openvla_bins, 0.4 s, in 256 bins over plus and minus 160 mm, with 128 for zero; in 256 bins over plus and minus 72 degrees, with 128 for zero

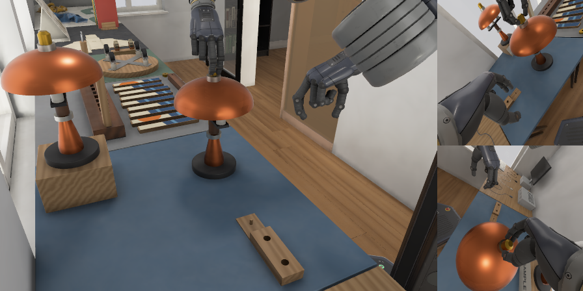R -13 -197 863, 0 86 51, 18 50 -85, 26, tips 15 26 124, 24 67 125, 6 67 125, -10 40 66, -21 39 59. L 217 -73 747, -1 86 51, 100 0 1, 55, tips 15 -12 124, 24 -82 126, 6 -82 126, -10 -40 66, -22 -39 59. Base. Camera 1348, 0 -86 -51

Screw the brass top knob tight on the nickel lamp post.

128 128 128 128 114 120 14 128 127 128 128 124 128 128 123 128 128 128 128 128 128 128 128 128 128 128 128 128 148 128 128 128 128 128 128 128 128 128 128 128 128 128 128 128 128 128 128
